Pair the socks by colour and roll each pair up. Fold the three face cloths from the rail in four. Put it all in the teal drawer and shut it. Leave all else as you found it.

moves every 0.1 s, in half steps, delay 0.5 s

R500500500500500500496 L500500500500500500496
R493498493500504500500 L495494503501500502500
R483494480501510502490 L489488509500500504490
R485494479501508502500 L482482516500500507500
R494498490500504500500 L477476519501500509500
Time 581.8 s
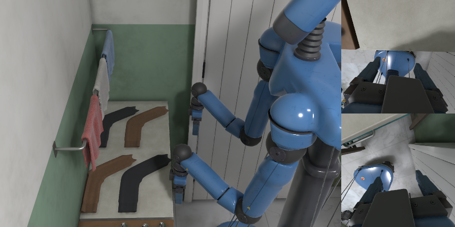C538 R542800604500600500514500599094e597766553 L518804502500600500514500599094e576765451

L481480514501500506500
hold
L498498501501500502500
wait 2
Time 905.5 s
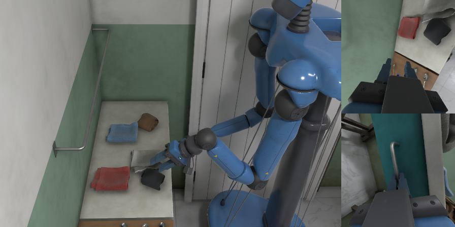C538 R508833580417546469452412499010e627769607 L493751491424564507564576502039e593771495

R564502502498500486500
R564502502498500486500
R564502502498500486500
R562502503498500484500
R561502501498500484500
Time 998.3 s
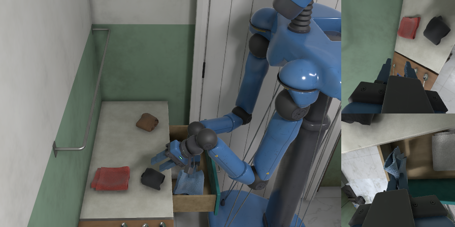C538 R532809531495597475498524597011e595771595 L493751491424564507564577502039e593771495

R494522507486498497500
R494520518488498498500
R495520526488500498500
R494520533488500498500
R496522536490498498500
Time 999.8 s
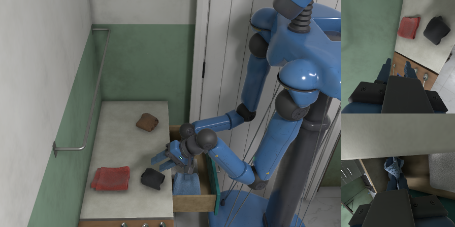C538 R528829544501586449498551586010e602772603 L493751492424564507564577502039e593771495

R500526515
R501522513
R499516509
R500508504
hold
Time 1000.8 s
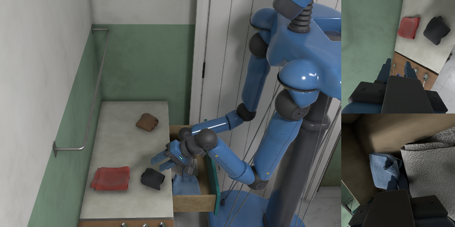C538 R528844554501585447498553585010e602772604 L493751492424564507564577502039e593771495

R501496491
R501496493
R499494503
R500490515502500499500
R499488524504500498500
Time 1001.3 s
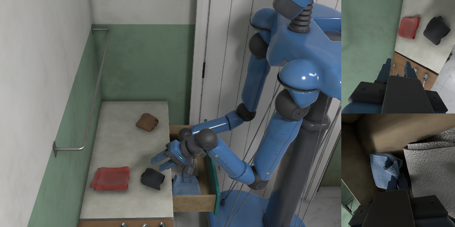C538 R528843552501585447498553585018e602772603 L493751492424564507564577502039e593771495

R501486528504500500504
R501482528504500500500
R500478526507500501506
R499468524512502502500
R500458522517504504504
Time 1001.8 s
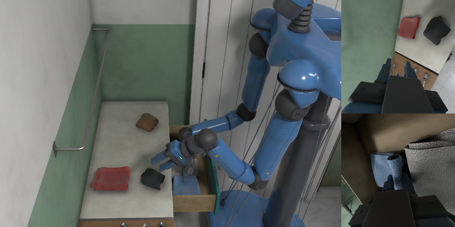C538 R528842553501585448499552585027e602772603 L493751491424564507564577502039e593771495

R502446521523508508500
R504438520526510511503
R502432521526512511500
R501432523522512512503
R496432528519512514500
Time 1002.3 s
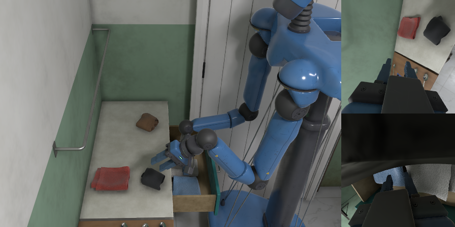C538 R528835560500589455499545589037e605772604 L493751492424564507564577502039e593771495

R491432536515514515500
R483430542509514518500
R475428549508514518505
R469432552509514518500
R466438553509514516500
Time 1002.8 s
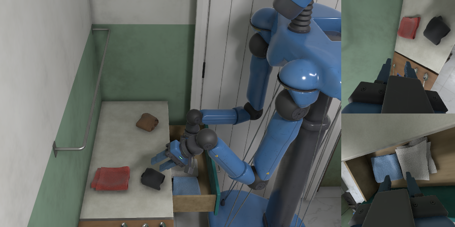C538 R528817566486596476505524597043e611772606 L493751491424564507564577502039e593771495

R462452550509514511500
R462468548509512507503
R457484548511512500500
R450494547513512495500
R441498546514512492500
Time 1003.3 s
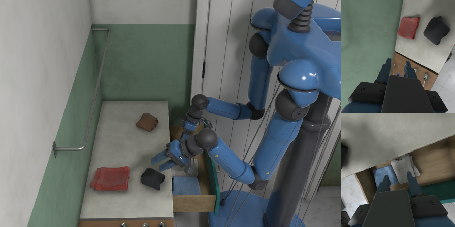C538 R522798579468594489515517597048e613772607 L493751492424564507564577502039e593771495

R433498547515514489500
R428498547516516487500
R424496547516516487503
R423496545516516487500
R427498543516514487504
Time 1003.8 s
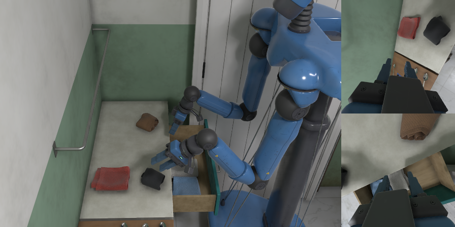C538 R510792592466594502526507596051e603772604 L493751492424564507564577502039e593771495

R432498539515514489500
R438498534513512490500
R449498528511510491500
R460498523510508494500
R477498512
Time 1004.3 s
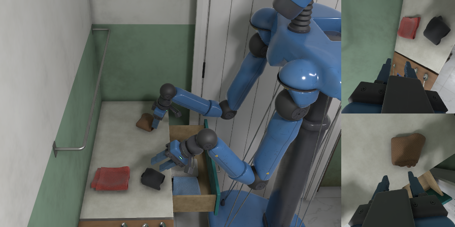C538 R490792605479596520539489591055e578767601 L493751491424564507564577502039e593771495

hold
hold
hold
R499506498503504492503
R498514496508508484505
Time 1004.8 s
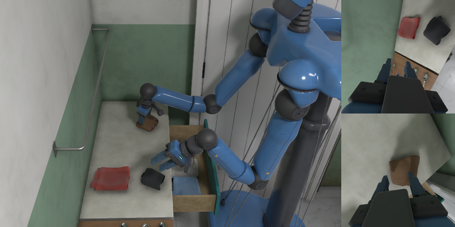C538 R475792613490594532546476585055e558759601 L493751492424564507564577502039e593771495

R498520494511510480500
R500522494513510479507
R500520496513508479500
R501518497511508480500
R500518500507506486500
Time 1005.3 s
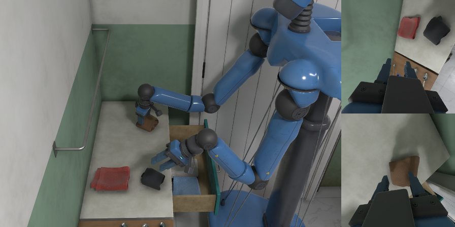C538 R475792613495594534547472584055e556757600 L493750492423564507564577502039e593771495

R501518502506504489500
R501516502505502491500
R503514501503502492500
R503512501502502495500
R503512503503502497496
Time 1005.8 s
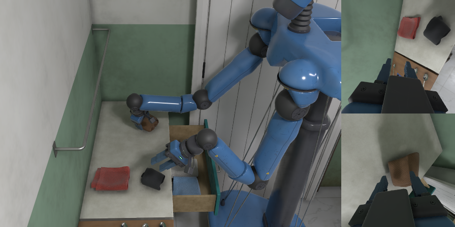C538 R475798612515588544547454575062e546749597 L493751491424564507564577502039e593771495

R502508506
R504506509
R507508512
R508510514502500499496
R508510514
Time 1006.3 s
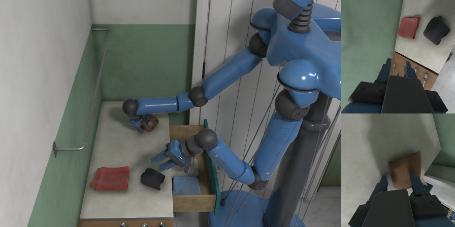C538 R475803612523585547545448572062e541744596 L493751491424564507564577502039e593771495

R508510514502500499496
R509514518
R509514518504500498496
R512516519
R512516519503500497496
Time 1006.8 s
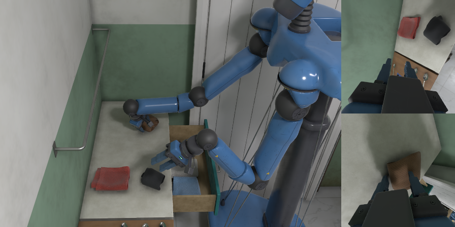C538 R476803613523585547545448573056e541744596 L493751491423564507564577502039e593771495

R512516519503500497500
R509514516504500498496
hold
R505512511504500498496
hold
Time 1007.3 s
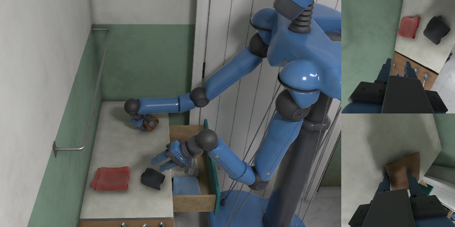C538 R477804615523586547545448573045e543746597 L493751491423564507564577502039e593771495

R504510509504500498496
hold
R503508507504500498496
hold
R502506506502498499496
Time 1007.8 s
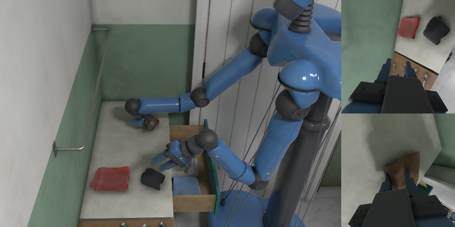C538 R478805616523586546545449573038e543747598 L493751491423564507564577502039e593771495

hold
R500504504503500501496
hold
R501504502500500500496
R500504500
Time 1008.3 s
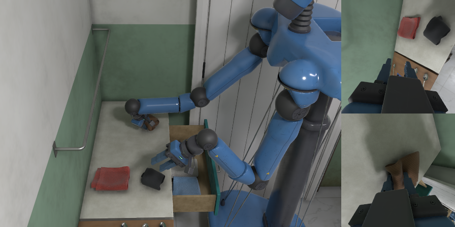C538 R478805617524585547545447572027e543746598 L493751491423564507564577502039e593771495

R500502500500500500496
hold
R500504500498500501496
hold
R500502500500500500496
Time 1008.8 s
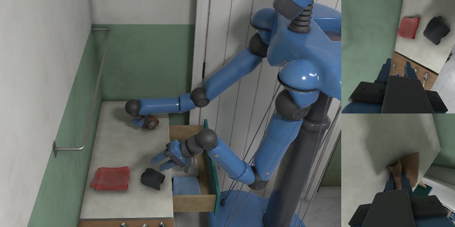C538 R478806617524585548545447572020e543747598 L493751491424564507564577502039e593771495

hold
hold
hold
R500504500498500501497
R500504500498500501506
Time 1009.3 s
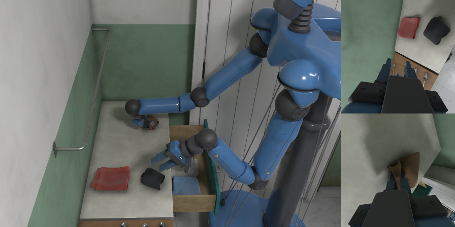C538 R478805617524585548545447572014e543746598 L493750491423564507564577502039e593771495

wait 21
R501488502499496507500
R501474502495494513500
R503464503492494518506
R506456504493494520500
R508456503493494520500
R507458501493494520500
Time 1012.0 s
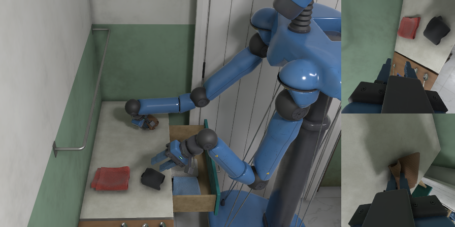C538 R478805617524585548545447572013e543746598 L493751491424564507564577502039e593771495

R514464498494494522500
R524472495495494524500
R537474491495494524500
R547476489495496524500
R552482489495496519500
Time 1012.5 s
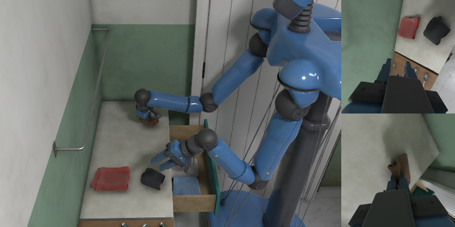C538 R480795618505590543549460578012e554756600 L493751492424564507564577502039e593771495

R554490490496498512500
R562498492496500506500
R566504492497502503500
R572508492496502502500
R579512491496502500500
